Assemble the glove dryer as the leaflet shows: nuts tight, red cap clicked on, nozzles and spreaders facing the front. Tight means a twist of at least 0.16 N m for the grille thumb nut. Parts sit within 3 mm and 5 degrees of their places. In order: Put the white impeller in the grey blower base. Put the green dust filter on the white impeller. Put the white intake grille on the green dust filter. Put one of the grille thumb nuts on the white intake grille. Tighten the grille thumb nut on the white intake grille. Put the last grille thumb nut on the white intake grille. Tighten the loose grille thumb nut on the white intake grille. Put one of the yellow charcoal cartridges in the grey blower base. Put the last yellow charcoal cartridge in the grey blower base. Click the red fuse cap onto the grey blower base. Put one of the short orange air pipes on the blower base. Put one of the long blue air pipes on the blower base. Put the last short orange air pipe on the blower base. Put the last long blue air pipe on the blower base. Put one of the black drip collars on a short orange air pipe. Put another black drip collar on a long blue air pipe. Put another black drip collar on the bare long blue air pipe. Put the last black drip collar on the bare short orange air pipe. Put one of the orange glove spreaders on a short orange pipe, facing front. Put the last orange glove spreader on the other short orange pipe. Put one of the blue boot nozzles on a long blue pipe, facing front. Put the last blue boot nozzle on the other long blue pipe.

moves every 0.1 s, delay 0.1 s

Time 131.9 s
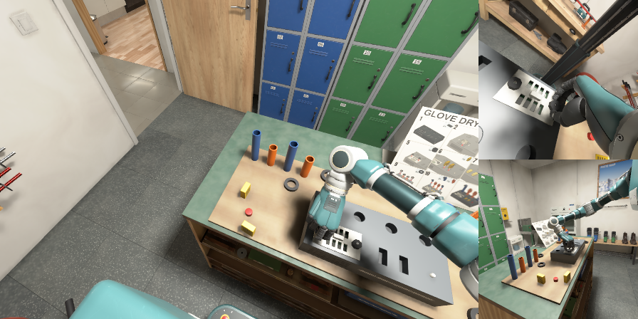C552 R560656308500600499453499412019t515529625i524566626m506562626r490540566l479540559e602589261

R499500499501553499500t502511497i500492498m500495497r500500497l500500498e520503462
R499500499501556500500t502516496i499491498m500493497
R499499498501557500500i499493498r500500497l501500497
R499499498500557500500t503515496i499493498r500500497
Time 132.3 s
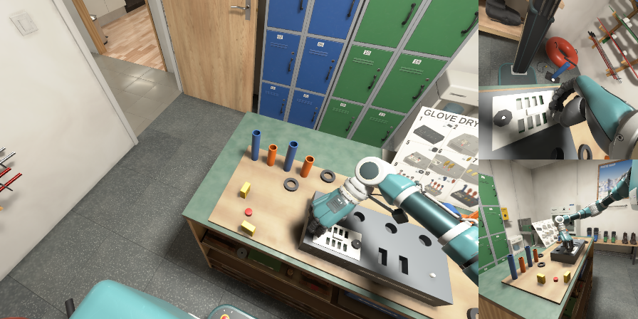C552 R560656308500600500407500462017t514530624i524563625m506561625r490540564l479540557e609590246

R499500498500557500500i499493498m499493497r500500497l501501498e516493453
R499500498501555500500r500500497l500500498
R498500497501551500500
R497500497501547500500t504514496r500501497l500500498e499510465
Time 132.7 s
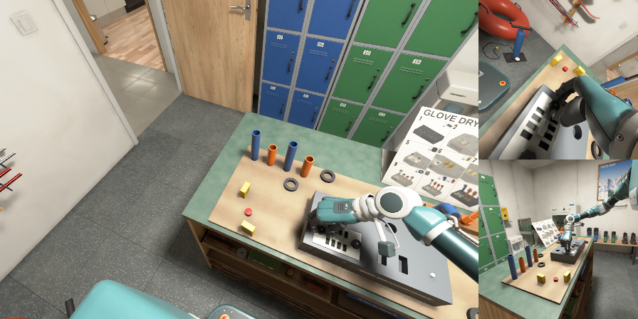C552 R560656308501600499408501538017t514530624i524563625m506562625r490540561l479540555e615588228

R497500498501547500500e488528464
R496500498501548500500e478542465
R496500498500551500500t505515496r500501498l500501498e473543473
R496500498500553500500e469543482
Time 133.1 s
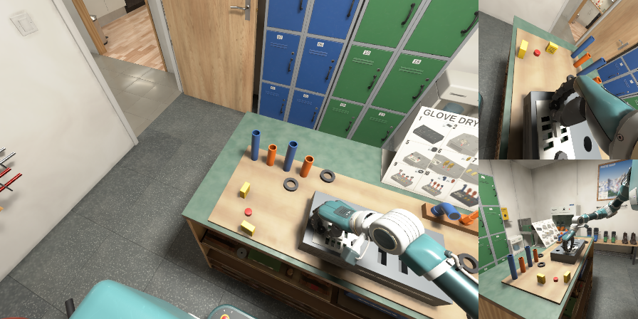C552 R560656308500600500451500587017t514530624i524563625m506561625r490541558l479540553e611597215

R496500499501555499500
R496500499501556499500t505514496i498492498r499501499l500501499
R496500499501555499500
R496500499501552499500
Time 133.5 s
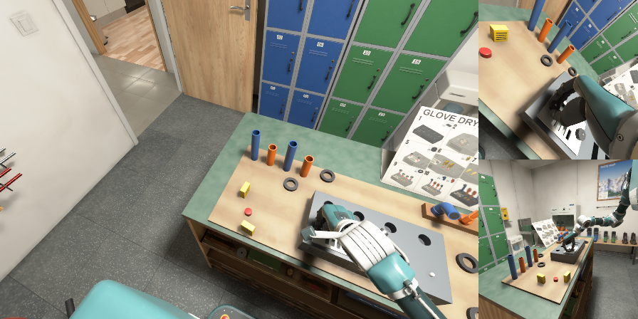C552 R560656308500600500523500597017t514530624i524563626m506562625r490542556l478541551e597615212

R496500500500544499500t502507499i500496499m500497499
R497500500500534500500t499500500i501500500m500501500r501499500l500499500e467520519
R497500500500521500500t500499500i501501500
Rt501498500i500502500m500501500
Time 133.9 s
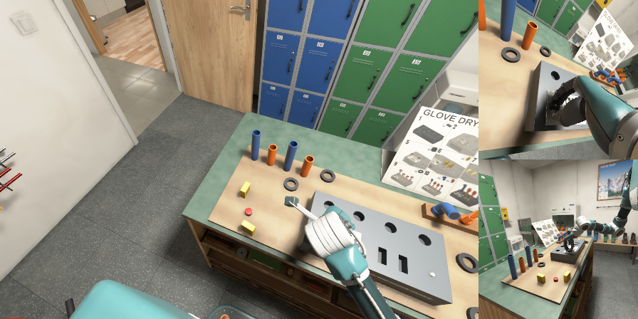C552 R560656308500600500575500566018t514530625i524564626m506562626r490542556l478542551e580628219

R497500499500503499500t502498500i500502500m500502500
R498500499t501497500i500503500m500503500
Rt501494500i500506500m500508500r500498502l501499503
Rr500499506
